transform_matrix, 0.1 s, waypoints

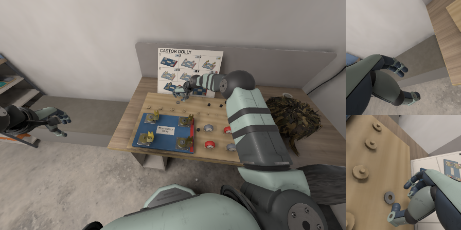R 667 -181 43, -1 0 -100, 77 64 0, 23, tips 14 15 91, 14 63 91, 5 36 62, -8 34 55. L 417 302 251, 0 0 -100, -98 -18 0, 45, tips 12 -10 105, 19 -68 105, 5 -68 106, -8 -34 55. Base. Camera 128 -16 594, 60 -14 -79, -22 -97 0
right matrix: -0.640 0.769 -0.005 0.667 0.769 0.640 -0.001 -0.181 0.003 -0.004 -1.000 0.043; gripper: 0.023; thumb: 0.014 0.015 0.091; index: 0.014 0.063 0.091; middle: 0.005 0.036 0.062; ring: -0.008 0.034 0.055
left matrix: 0.177 -0.984 0.000 0.417 -0.984 -0.177 -0.003 0.302 0.003 0.000 -1.000 0.251; gripper: 0.045; thumb: 0.012 -0.010 0.105; index: 0.019 -0.068 0.105; middle: 0.005 -0.068 0.106; ring: -0.008 -0.034 0.055
base: 0.000 0.000 0.000

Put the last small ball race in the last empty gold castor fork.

right matrix: -0.639 0.769 -0.002 0.668 0.769 0.639 -0.001 -0.181 0.000 -0.002 -1.000 0.042; gripper: 0.022; thumb: 0.014 0.016 0.091; middle: 0.005 0.036 0.063; ring: -0.008 0.034 0.056
left matrix: 0.183 -0.983 0.001 0.417 -0.983 -0.183 -0.001 0.302 0.001 -0.001 -1.000 0.251; index: 0.019 -0.069 0.105
base: 0.000 0.000 -0.001
